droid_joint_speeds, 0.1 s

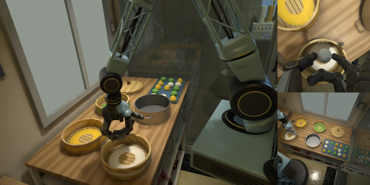R joints -16 22 12 130 -24 29 166, 515 194 113, 8 -8 -99, -47 -88 4, 45, tips 0 -33 176, 30 129 153, 0 36 179, -30 -25 119. Torso joints 486. Camera 11 672 654, 55 -70 -45, -81 -58 -8

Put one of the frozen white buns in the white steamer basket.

[-0.13, 0.03, -0.15, 0.00, 0.09, -0.05, -0.08, 0.80, 0.000, 0.000, 0.000, 0.000, 0.000, 0.000, 0.000, 0.000, 0.000, 0.000, 0.000, 0.000, -0.006]
